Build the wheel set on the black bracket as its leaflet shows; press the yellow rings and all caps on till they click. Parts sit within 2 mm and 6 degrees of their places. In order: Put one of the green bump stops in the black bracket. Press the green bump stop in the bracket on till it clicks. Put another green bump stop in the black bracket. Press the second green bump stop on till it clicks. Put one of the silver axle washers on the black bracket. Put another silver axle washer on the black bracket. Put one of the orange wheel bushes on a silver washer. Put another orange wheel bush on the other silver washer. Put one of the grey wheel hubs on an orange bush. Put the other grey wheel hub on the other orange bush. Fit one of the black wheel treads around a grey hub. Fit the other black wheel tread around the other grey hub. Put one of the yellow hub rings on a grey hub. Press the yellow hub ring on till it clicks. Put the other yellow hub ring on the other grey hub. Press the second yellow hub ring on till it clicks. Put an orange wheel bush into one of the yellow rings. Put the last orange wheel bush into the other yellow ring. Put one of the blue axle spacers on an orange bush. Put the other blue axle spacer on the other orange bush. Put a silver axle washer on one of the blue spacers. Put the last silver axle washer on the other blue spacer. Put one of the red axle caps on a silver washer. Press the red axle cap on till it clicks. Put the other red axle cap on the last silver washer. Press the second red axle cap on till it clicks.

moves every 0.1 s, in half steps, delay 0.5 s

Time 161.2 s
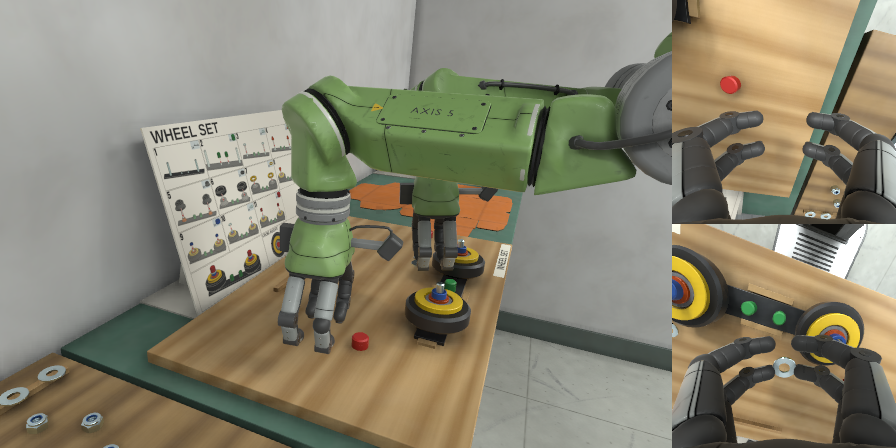C518 R543568413507600501493501400015t518484630i518515630m482518632r482482632e615502421 L499573372500600500476500403042t518529631i518471631m482471630r482529630e567502337

Rr500511494
hold
Rm500489494
hold
Rm500488494r500512493
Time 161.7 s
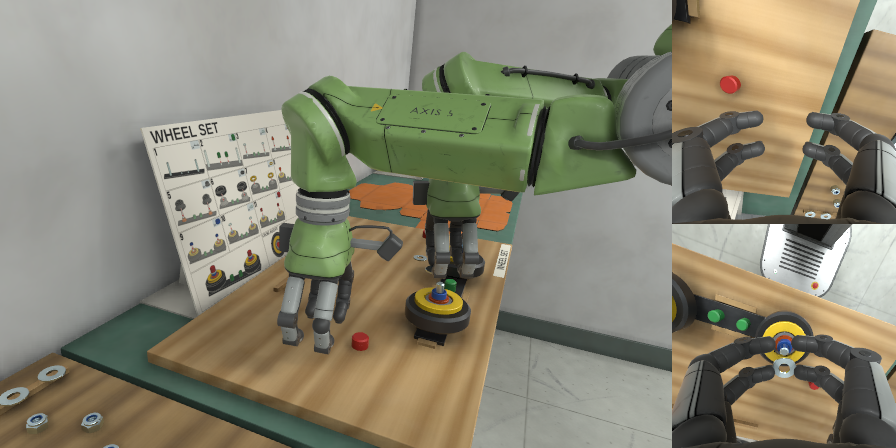C518 R544565402507600500493501400015t518484630i518515630m482518631r482482631e615500421 L499573372500600500476500403042t518529631i518471631m482471630r482529630e567502337

R502500499
Rr500513493
Rm500487493
hold
Rm500486493r500514492
hold
R503500501r500515492
